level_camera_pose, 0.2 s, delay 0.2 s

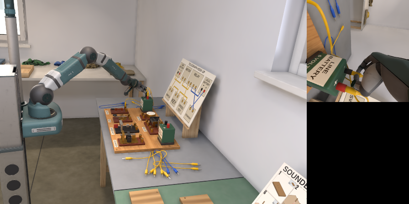R 1 600 1914, 82 56 11, -8 -7 99, 1, tips 18 35 107, 19 56 108, 7 45 63. Base. Camera 755, 2 33 94, 100 -7 0
R500650728582556511492493599001t500500500i500500500m500500500 B500500500

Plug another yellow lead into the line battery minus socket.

R500650728582555511492492599003t500497500i500502500
